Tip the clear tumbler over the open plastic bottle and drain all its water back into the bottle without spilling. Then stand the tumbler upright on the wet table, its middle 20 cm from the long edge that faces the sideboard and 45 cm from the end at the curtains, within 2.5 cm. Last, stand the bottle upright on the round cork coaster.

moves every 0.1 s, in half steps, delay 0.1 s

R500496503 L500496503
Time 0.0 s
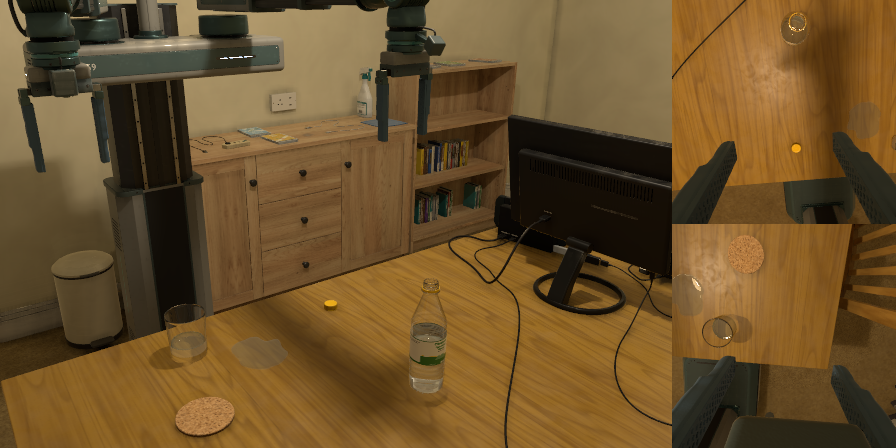C521 R400561470500600500417500445080e393498495 L530561513500600500417500444080e516498534

R501496504499498498500 L504496502496500498500
R502496506495494494500 L511496504493500495500
R503496510494488489500 L521494507489500493500
R504494515492482486500 L529492505484500490500
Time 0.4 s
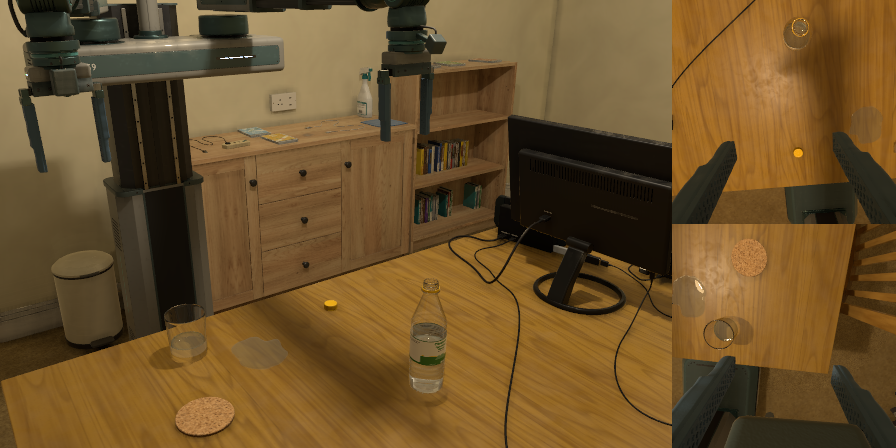C521 R400561471504600498419502441080e391498497 L533561513503600495417500444080e516498537

R508492519490480480500 L536490507480500488500
R509488524488478479500 L542488508478500485500
R511486527487476477500 L545484508476500483500
R511484530487474477500 L543480509476500483500
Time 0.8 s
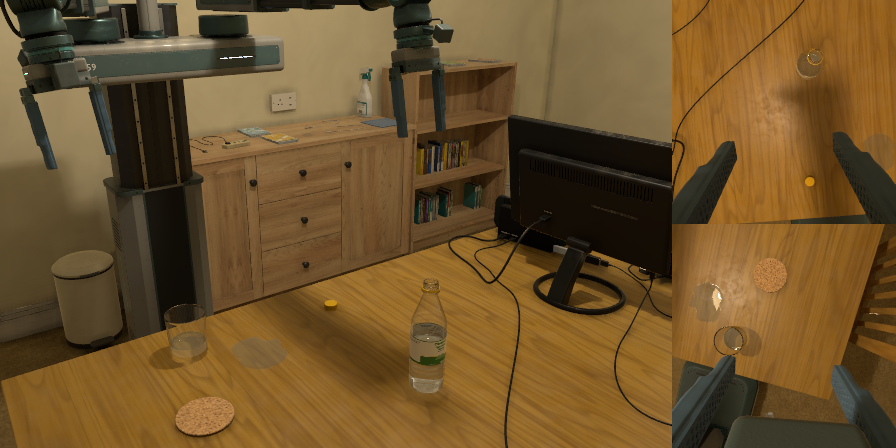C521 R403559475520598492431508428080e384498506 L542559514514597480417500444080e517498547

R510482533487474477500 L543478509476498483500
R512480534487476477500 L543474509475498484500
R510478538487476477500 L543470512475500484500
R509474541487476477500 L541468513476500483500
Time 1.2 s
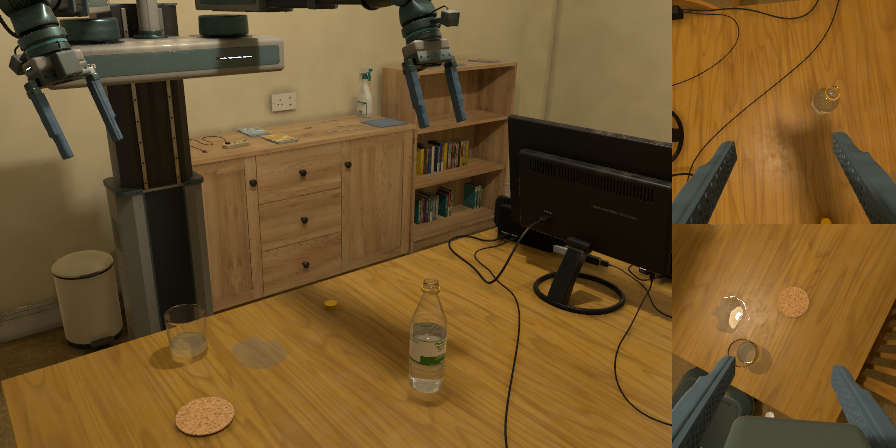C521 R405555482538592488448511415080e376498515 L551554516525589463418500443080e519498559

R509472544487476477500 L540464515476500483500
R509470547488474479500 L538460516476500483500
R506470549488474479500 L538458519476500483500
R505468552487476477500 L538456519476500483500
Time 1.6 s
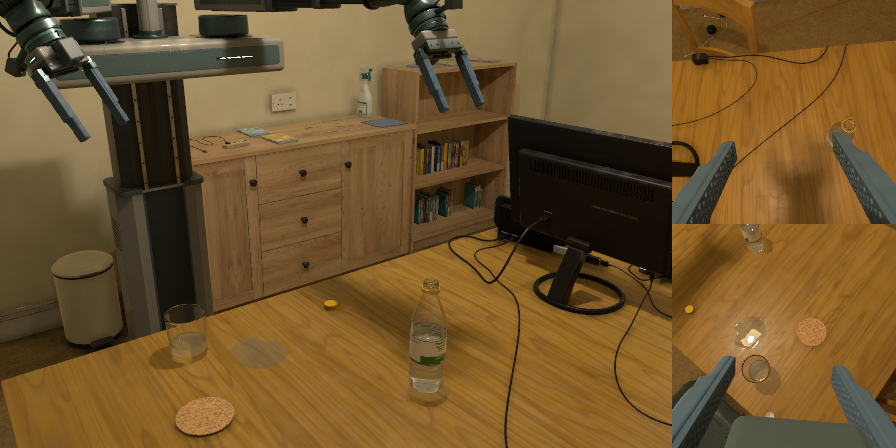C521 R407550492555583489467509406080e369498524 L560547519536578448418500443080e520498570

R503466556487476477500 L535454518475500484500
R500464558487474477500 L534452521475500484500
R499464557488476479500 L531452524478500485500
R498466552490480480500 L527454525480498485500
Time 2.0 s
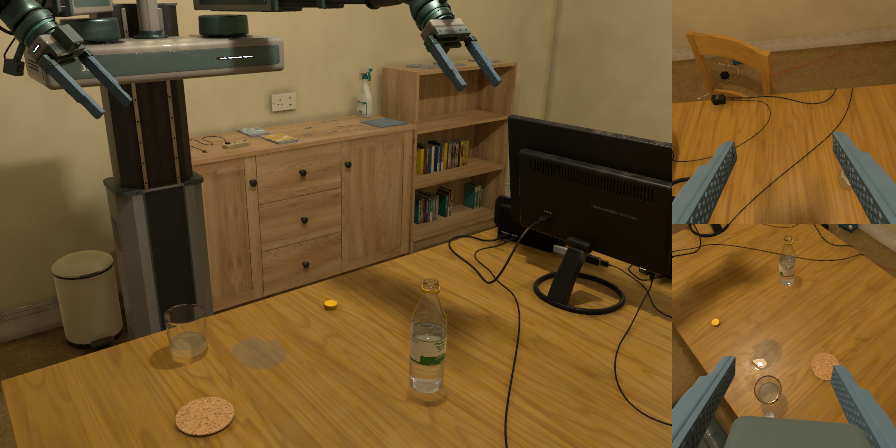C521 R407543503569572492485504401080e362498534 L568538524544563436417500444080e521498580

R497470545492482483500 L522460521483498488500
R496478537493486488500 L515468516485500491500
R497486522497492492500 L507480509
R499492511 L502490506498500497500
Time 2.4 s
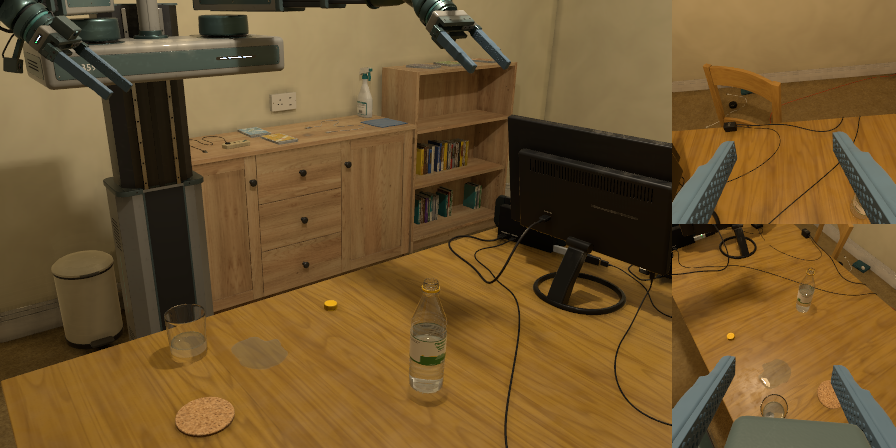C521 R407538511576565496496500400080e359498539 L571531527548553430418500443080e522498586

hold
hold
hold
hold
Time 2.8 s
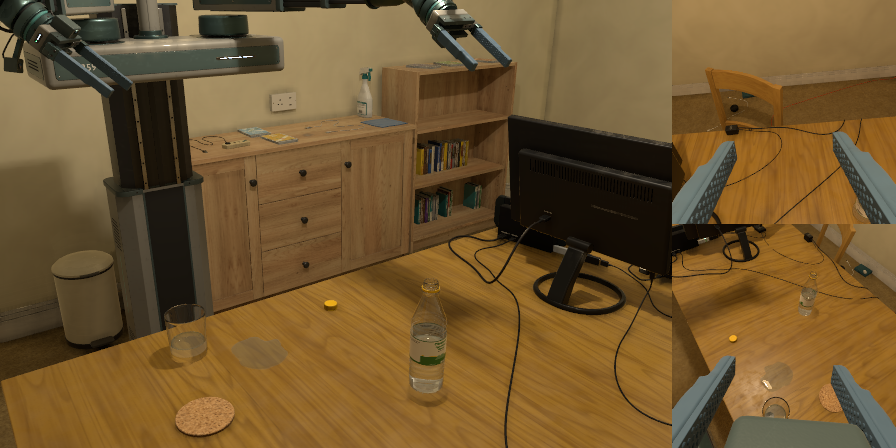C521 R407538511577564497496500400080e359498539 L572531527548553430418500443080e522498587

hold
R498498504 L497496502
hold
hold
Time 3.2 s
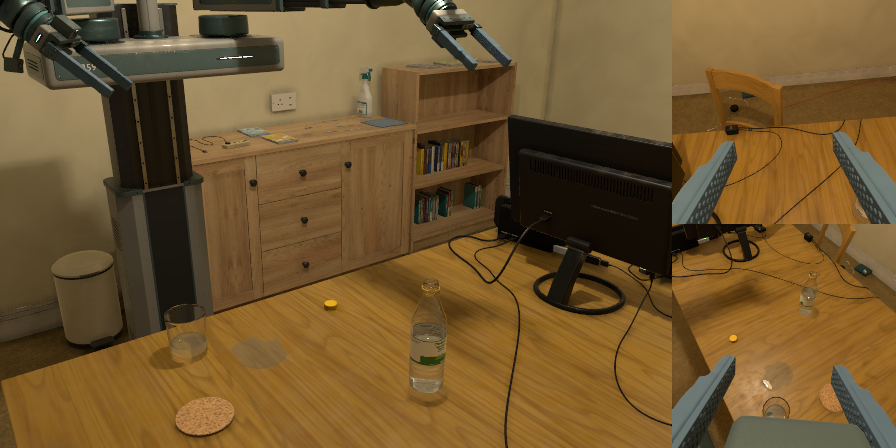C521 R407538511577564497496500400080e359498539 L571531527548553430418500443080e521498587

hold
L498498504
R497502502e499506498 L498502504e501506502
R497510502e499514498 L500508503e501514502
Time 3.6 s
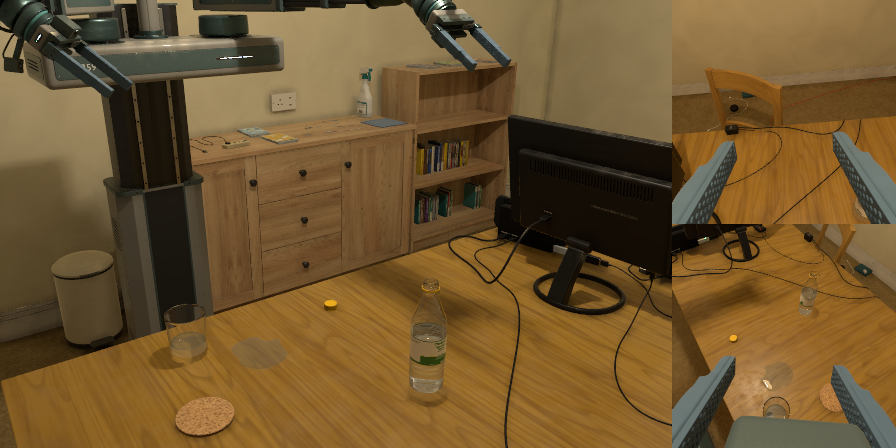C521 R407539511577564497496500400080e358498539 L571532527548553430418500443080e521498587

R498518501e499522498 L498516501e500522500
R500524503e500528497 L498524501e500528500
R500530503e500534500 L498530501e500534500
R498536501e502538499 L500536503e500538500
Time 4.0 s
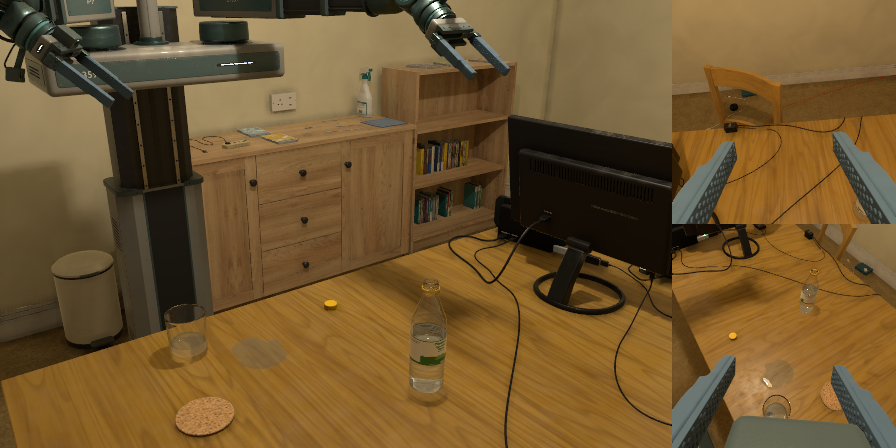C521 R407544511577564497496500400080e358504539 L571537527548553430418500443080e521504587

R498542501e502542499 L500540503e500542500
R498548501e502544499 L500546503e502544499
R500554503e504544499 L497552502e503544498
R500554503e504544499 L497552502e503544498
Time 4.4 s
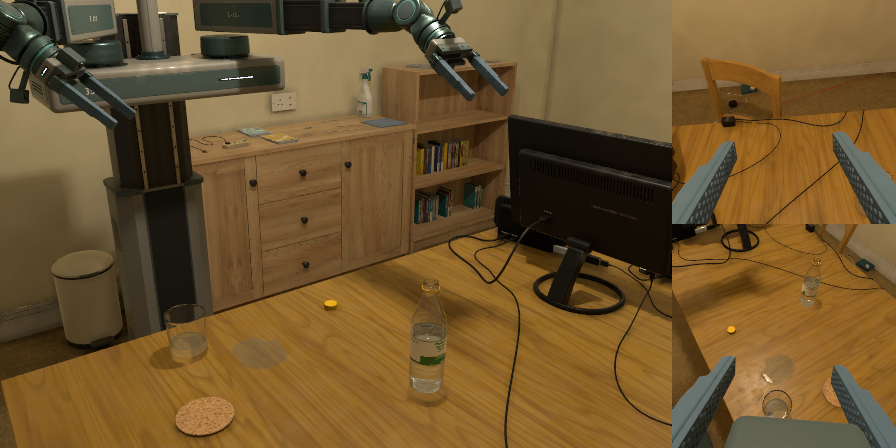C521 R407554511576565497496500400080e359513539 L571547527548554431418500443080e522513586

R497550502e502544499 L498548501e502544499
R497546502e499544498 L500544503496500498500e502544499
R500546503e500544500 L500546503e500544500
R500546503e502544499 L500546503e500544500
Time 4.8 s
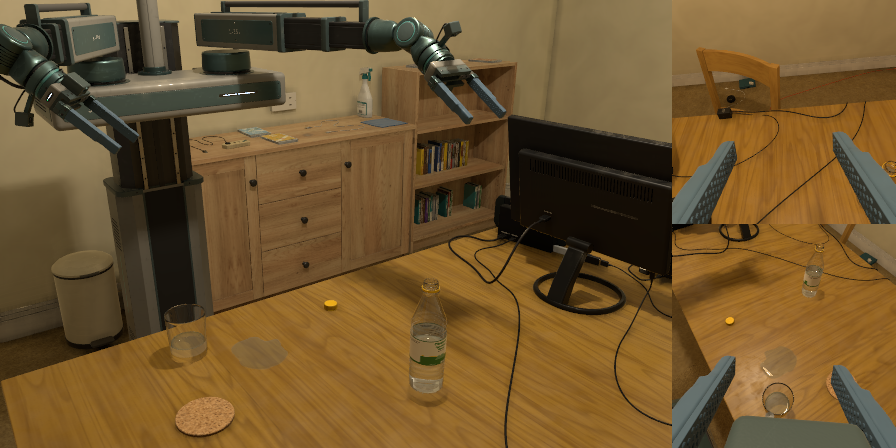C521 R407565511575566497496500400080e359523539 L571558527548554431418500443080e522523586

R498550501e502544499 L498548501e500544497
R498548501e502544499 L498548501e499544498
R498548501e502544499 L498546501e500544500
R498548501e502544499 L500546503e500544500
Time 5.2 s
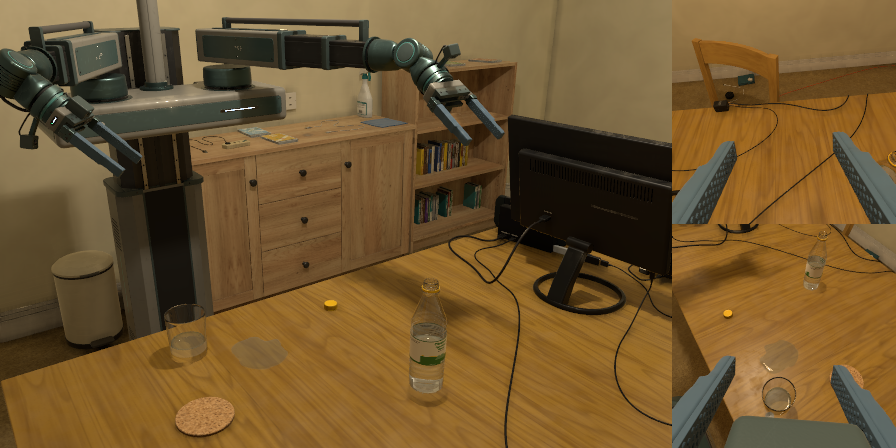C521 R407575511575566497496500400080e359533539 L571568527548554431418500443080e522533586

R500548503e502544499 L498548504e500544500
R500546503e500544500 L497546502e500544500
R497546502e500544500 L498546501e500544500
R497548502e500544500 L498546501e502544499
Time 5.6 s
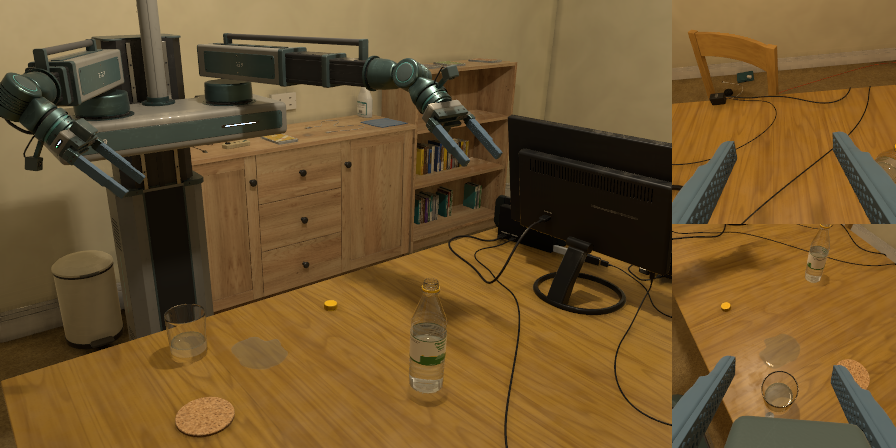C521 R407585511575566497496500400080e359543539 L571578527548554431418500443080e522543586

R498550501e502544499 L500548503e502544499
R500550503e502544499 L500548503e502544499
R500546503e500544500 L500544503e500544500
R498546501e499544498 L498544501e500544500
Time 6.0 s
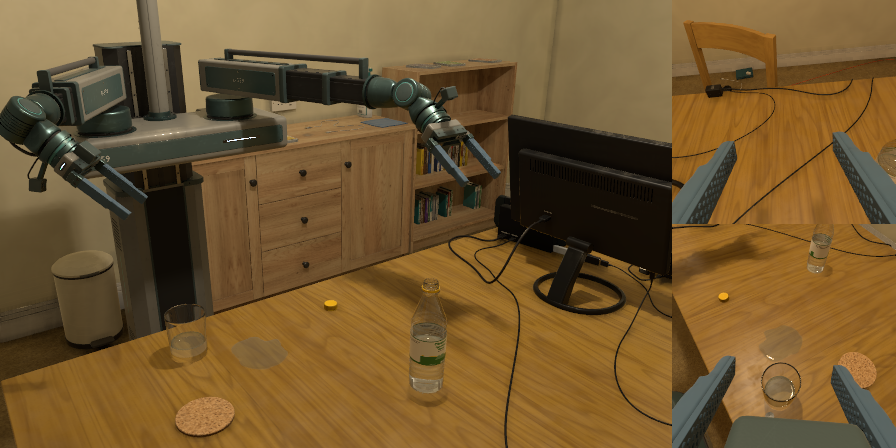C521 R407595511575566497496500400080e359553539 L571588527548554431418500443080e522553586

R498546501e500544497 L498546501e500544500
R498548501e502544499 L498548501e502544499
R498548501e502544499 L500546503e500544500
R498550501e502544499 L500548503e502544499
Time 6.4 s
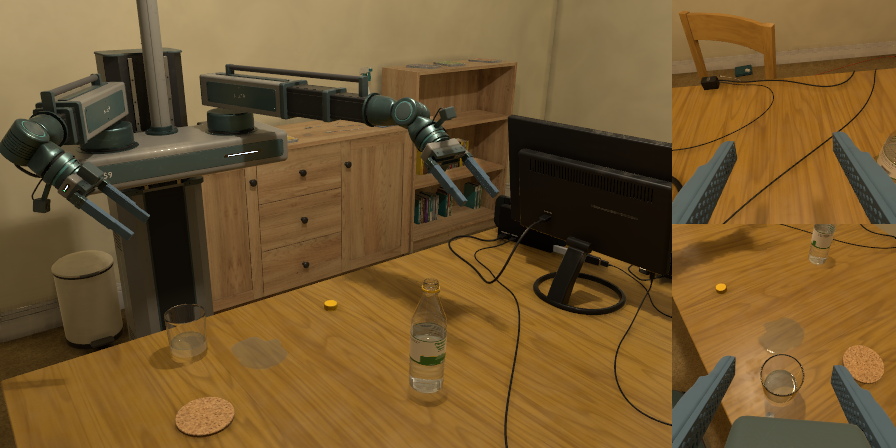C521 R407605511575566497496500400080e359563539 L571598527548554431418500443080e522563586

R500548503e502544499 L498546501e500544500
R500546503e500544500 L498544501e500544500
R498546501e500544500 L498546501e500544500
R498546501e499544498 L500546503e500544500
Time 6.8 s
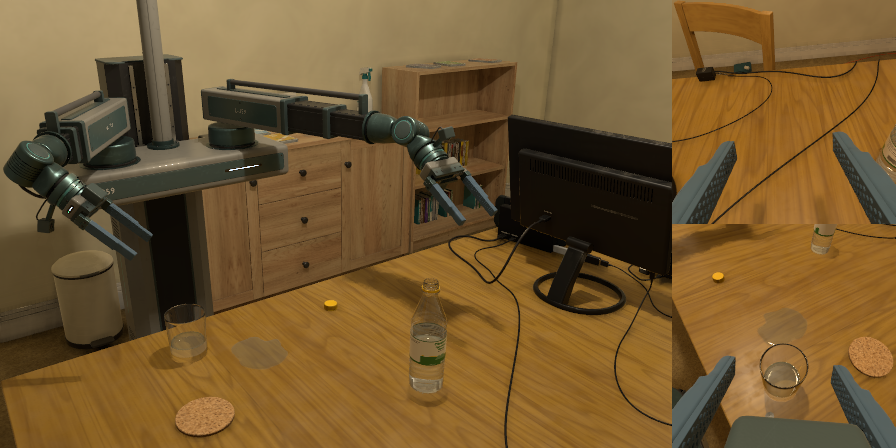C521 R407615511575566497496500400080e359573539 L571607527548554431418500443080e522573586

R498548501e502544499 L498548501e500544500
R500550503e502544499 L498548501e500544500
R500548503e502544499 L498546501e500544500
R498546501e500544500 L500546503e500544500
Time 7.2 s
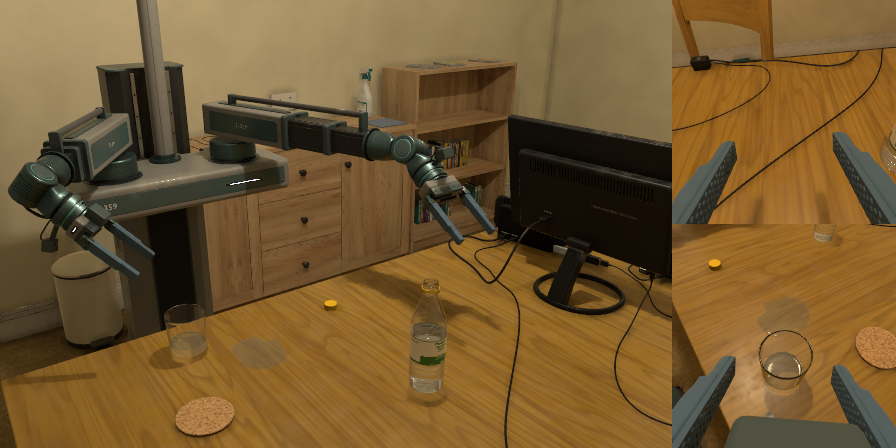C521 R407625511575566497496500400080e359583539 L571618527548554431418500443080e522583586

R498546501e499544498 L500544503e500544500
R498544501e499544498 L500542503e498544501
R498538501e497544500 L498538501e497544502
R498530501e497538500 L498530501e497538502
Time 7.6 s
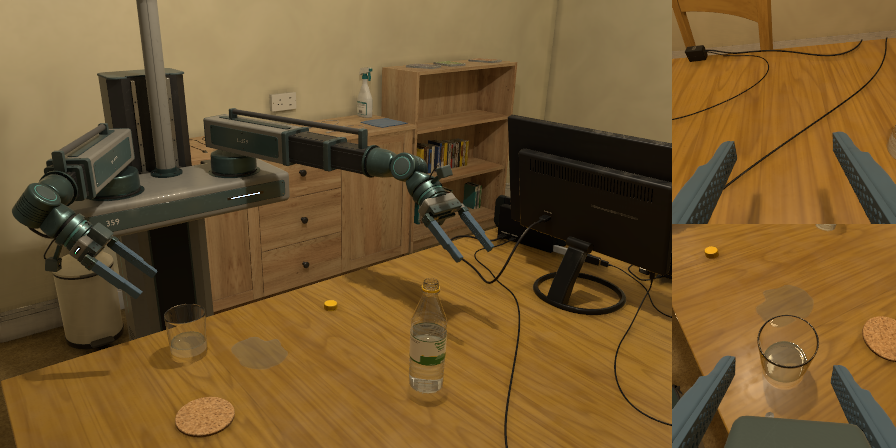C521 R407634511576565497496500400080e359593539 L571627527548553430418500443080e522593587

R500522503e499528498 L498522501e498528501
R500514503e500518500 L500514503e498518501
R498508501e500510500 L500506503e500510500
hold
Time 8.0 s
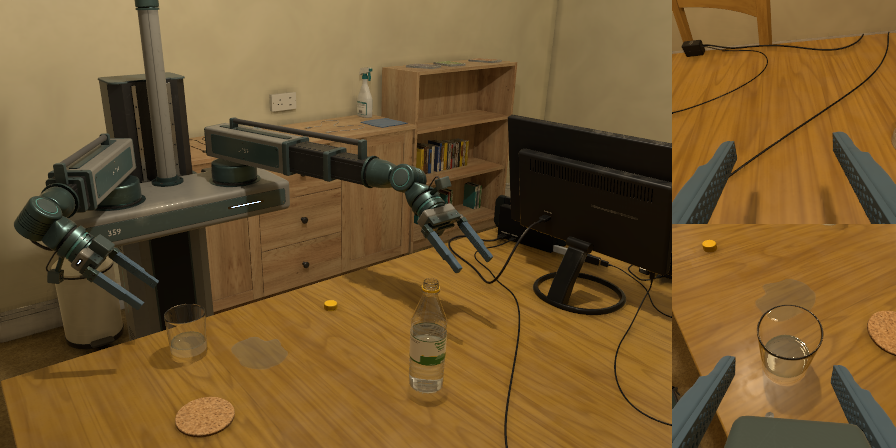C521 R407638511577564497496500400080e358598539 L571631527548553430418500443080e522598587

L498498501
hold
hold
hold
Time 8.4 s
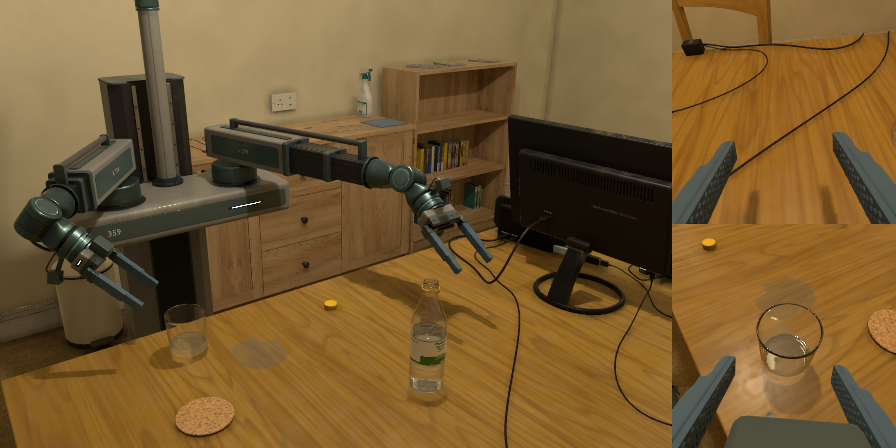C521 R407638511576564497496500400080e358598539 L571631527548553430418500443080e522598587

R500502503 L498502501
R500514503e500516500 L498512501e498516501
R498528501e499532498 L500528503e498532501
R500542500e502540499 L500542503e502540499
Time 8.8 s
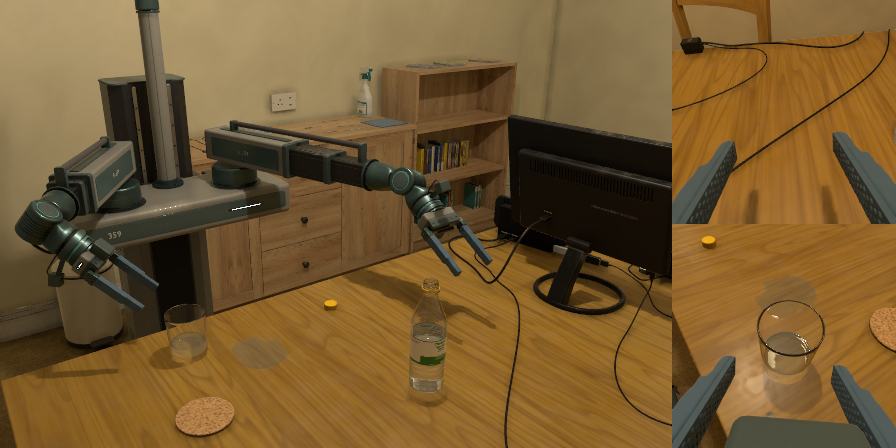C521 R407642511577564497496500400080e358601539 L571634527548553430418500443080e521601587

R500552500e504544499 L498552501e502544496
R498554501e504544499 L498554501e502544496
R498550501e502544499 L498550501e502544499
R500546503e502544499 L500546503e500544500
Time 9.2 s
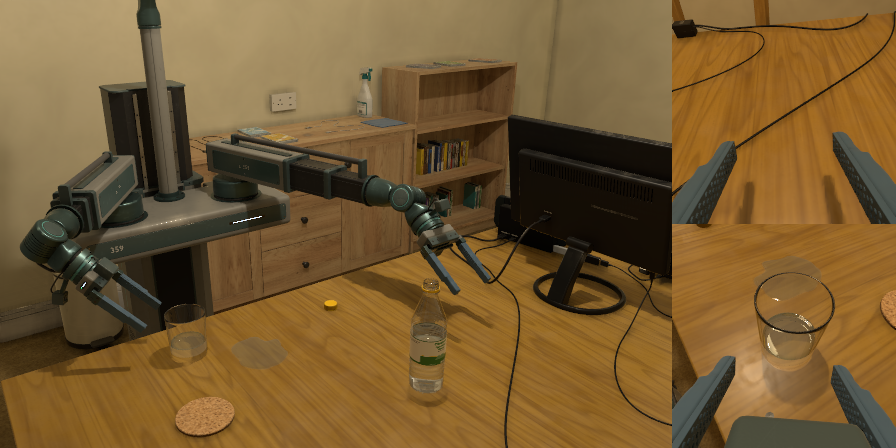C521 R407653511575566497496500400080e359611539 L571646527548554431418500443080e522611586

R500548503e502544499 L500546503e500544500
R498546501e502544499 L498544501e500544500
R498546501e499544498 L500544500e500544500
R498540501e497544500 L500538500e498544501
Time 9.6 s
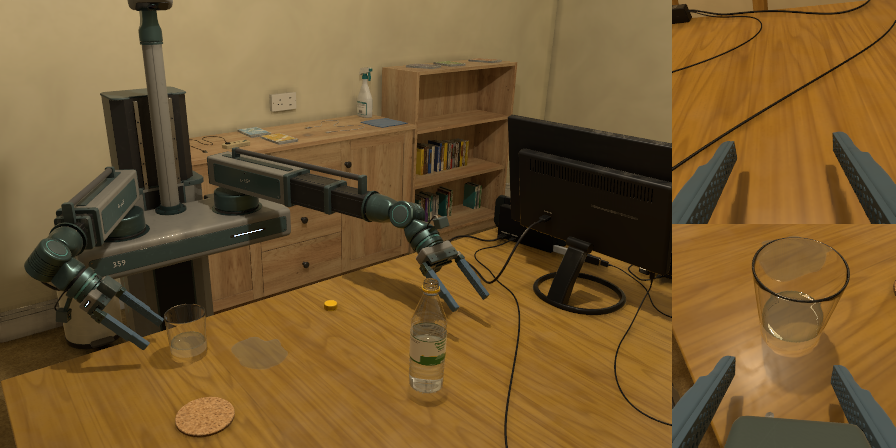C521 R407662511576565497496500400080e359621539 L571655527548554431418500443080e522621586

R498526501e496534498 L500526503e498534504
R498510501
hold
hold
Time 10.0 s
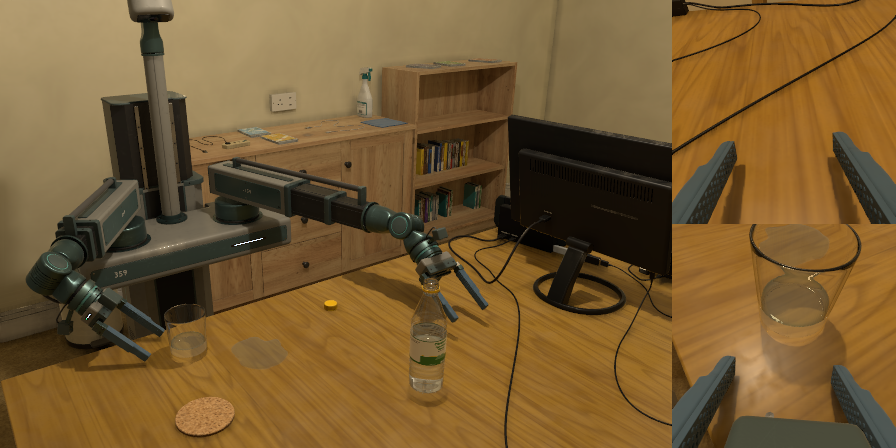C521 R407666511576564497496500400080e358626539 L571659527548553430418500443080e521626587

hold
R501498502
R512498499
R526498495
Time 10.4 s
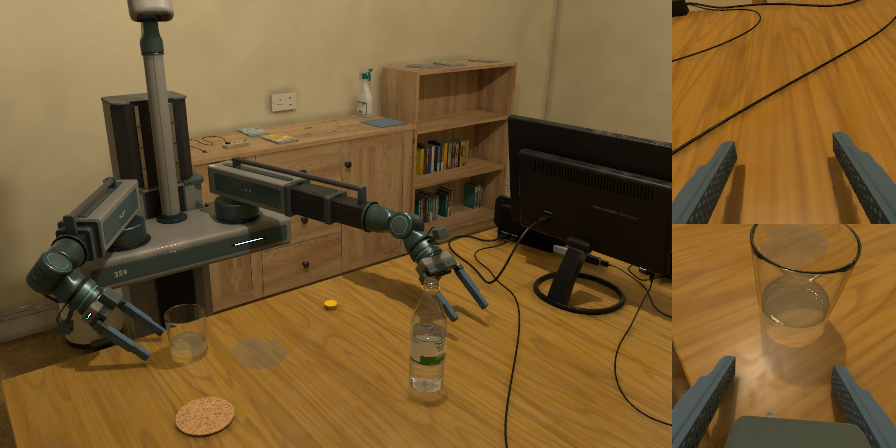C521 R408666511576564497496500400080e359625539 L571659527548553430418500443080e522625587

R542498492
R553498494
R555498495
R552496498
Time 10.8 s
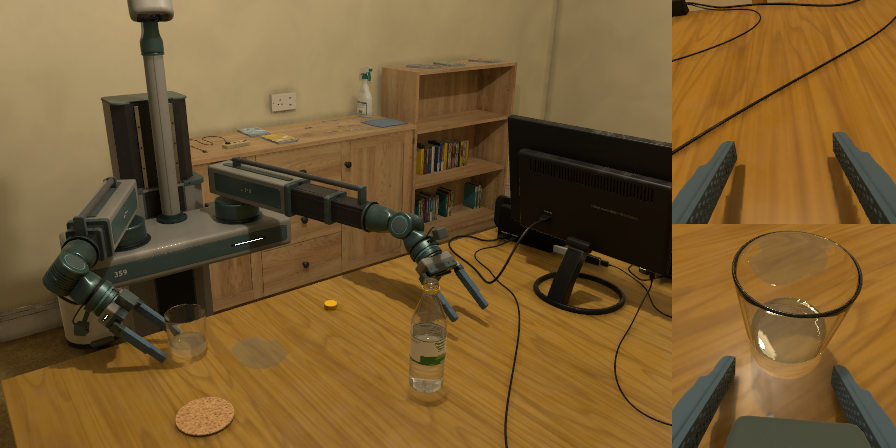C521 R419666509576565497496500400080e368625537 L571659527548553430418500443080e521625587

R544496498
R536496500
R527496502
R518496501
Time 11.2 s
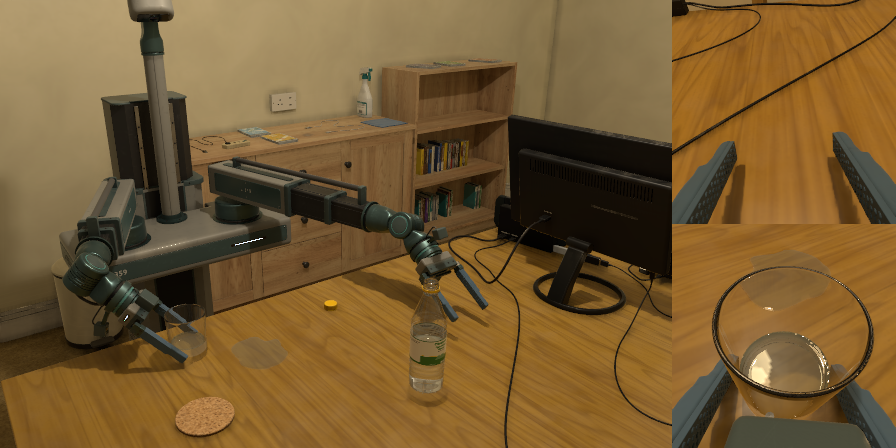C521 R427666509576564497496500400080e374625536 L571659527548553430418500443080e521625587

hold
R501498502
R498498501500500500460
R498496501499500498460
